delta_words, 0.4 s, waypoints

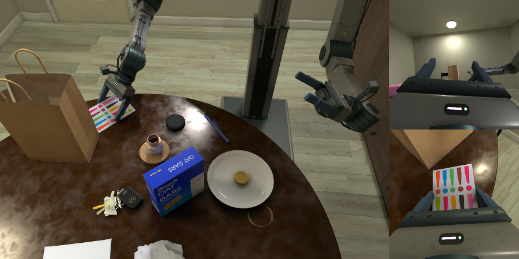R -340 801 750, -52 74 -43, -67 -4 74, 102. L 270 545 575, -86 -50 9, 1 16 99, 90. Camera 820, -2 78 63, 100 3 0

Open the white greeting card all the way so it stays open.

R right 4 up 8 near 5 tipaway 11 tipleft 10 close 1 L left 1 down 1 near 1
